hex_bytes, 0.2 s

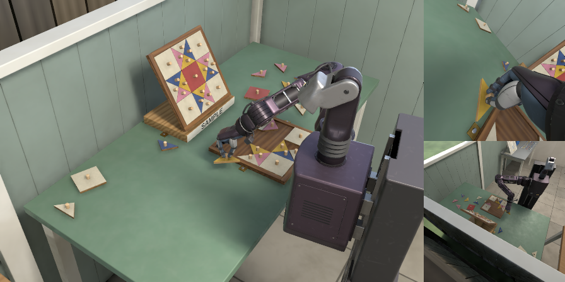R 53 937 1098, -1 100 0, -94 0 35, 4, tips 13 28 105, 20 45 106, 6 46 106, -8 35 50, -18 34 45. Base. Camera 1011, 0 63 78, 100 -1 0

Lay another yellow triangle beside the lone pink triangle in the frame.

5BA70A80180E7FE950FFF800800800800800800800800800800800800800800800800800800
